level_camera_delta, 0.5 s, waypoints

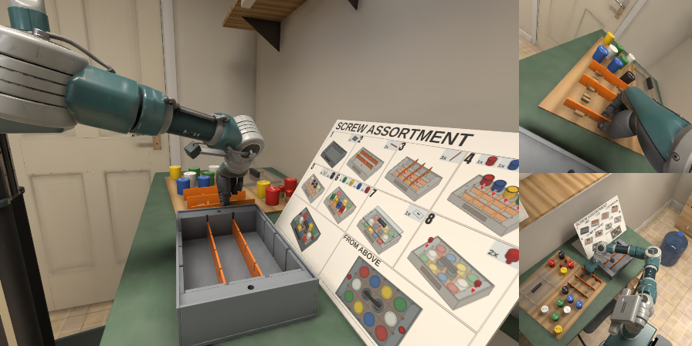R -86 245 613, -3 100 5, -34 -6 94, 0, tips 15 38 125, 16 55 126, 7 43 74, -10 40 66, -22 39 60. Base. Camera 1162, 1 25 97, 100 -3 0

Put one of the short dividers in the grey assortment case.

R503441490500501500500t501509497i501491497m500500497r500500497l501501498 B500500500
